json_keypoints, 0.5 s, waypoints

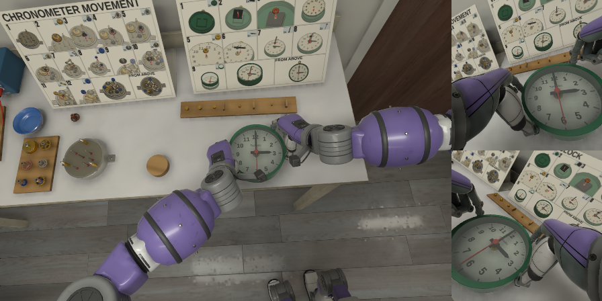R 541 22 48, -2 20 -98, 99 12 0, 52, tips 11 0 124, 13 91 125, 6 44 68, -10 41 61. L 521 163 47, 3 -20 -98, -99 -13 0, 51, tips 13 -2 124, 13 -92 125, 6 -44 71, -10 -41 63. Base. Camera 300 179 777, 33 0 -94, -24 -97 -8
{"right": {"points": [544.1, -2.6, 165.2, 505.6, 17.4, 47.7, 577.0, 26.3, 47.8], "thumb": [11.4, 0.5, 124.3], "index": [13.0, 91.0, 125.3], "middle": [6.4, 43.8, 67.5], "ring": [-9.9, 41.2, 60.6]}, "left": {"points": [517.7, 187.5, 164.6, 486.3, 158.9, 47.0, 556.6, 168.0, 47.3], "thumb": [12.6, -2.1, 124.2], "index": [13.1, -92.3, 124.8], "middle": [6.1, -43.7, 70.7], "ring": [-9.8, -40.5, 62.8]}, "base": [0.0, 0.0, 0.000]}

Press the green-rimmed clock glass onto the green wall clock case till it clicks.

{"right": {"points": [542.9, -1.8, 159.7, 511.4, 19.3, 42.3, 567.9, 26.7, 42.3], "thumb": [15.2, 5.3, 125.0], "index": [15.0, 86.0, 126.4], "middle": [6.3, 43.7, 66.8], "ring": [-9.9, 41.2, 59.6]}, "left": {"points": [517.1, 186.5, 160.2, 492.8, 158.6, 42.7, 548.1, 165.3, 42.9], "thumb": [15.4, -7.8, 124.8], "index": [14.9, -85.7, 126.0], "middle": [6.1, -43.7, 69.3], "ring": [-9.8, -40.6, 61.7]}}
